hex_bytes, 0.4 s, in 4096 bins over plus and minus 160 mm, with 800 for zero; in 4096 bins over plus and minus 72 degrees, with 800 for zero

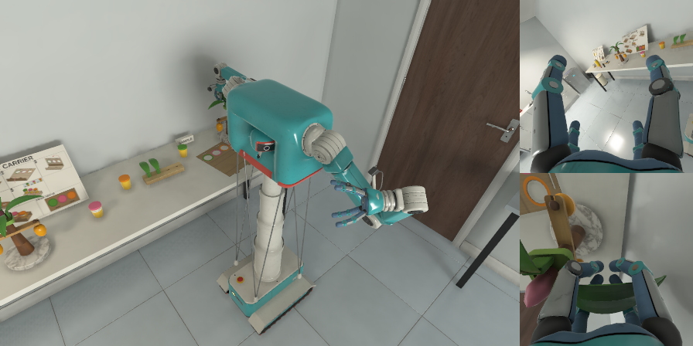R -227 925 1864, -3 99 11, 9 -10 99, 16, tips 0 -14 122, 14 0 123, 0 15 122, -15 0 122. L 238 642 648, -99 13 7, 4 -21 98, 126, tips 0 73 123, 73 0 123, 0 -73 123, -73 0 123. Base. Camera 1163, 1 64 77, 100 -2 0

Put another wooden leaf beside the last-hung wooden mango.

7FF8057DC800800800A228007227FF8D28007FF8008CB8037228007FE800800800800800800000800800800800800800800800800800800800800800800
